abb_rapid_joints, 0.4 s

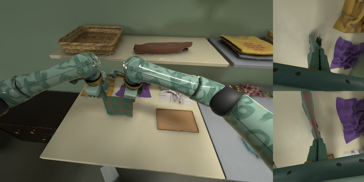R joints 79 4 -78 87 97 -107 26, 476 74 1000, 19 17 -97, 98 -7 19, 3. L joints 73 46 -69 111 104 -114 3, 480 210 1000, 20 -1 -98, 98 -8 20, 2. Torso joints 368. Base. Head 6 46. Camera 136 8 1406, 69 7 -72, 10 -100 0
T_ROB_R: MoveAbsJ [78.5,4.2,-77.8,87.0,96.8,-106.6,25.6], vmax, fine, tool0;
T_ROB_R: g_MoveTo 2.6;
T_ROB_L: MoveAbsJ [72.7,46.2,-69.3,111.3,104.4,-113.7,3.3], vmax, fine, tool0;
T_ROB_L: g_MoveTo 2.1;
Set_torso [368.2];
Set_base [0.0,0.0,0.0];
Set_head [5.6,45.8];

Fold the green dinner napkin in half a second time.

T_ROB_R: MoveAbsJ [78.4,4.1,-77.1,85.9,96.2,-106.1,19.4], vmax, fine, tool0;
T_ROB_L: MoveAbsJ [72.8,46.7,-69.6,111.9,103.2,-113.2,7.7], vmax, fine, tool0;
T_ROB_L: g_MoveTo 3.3;
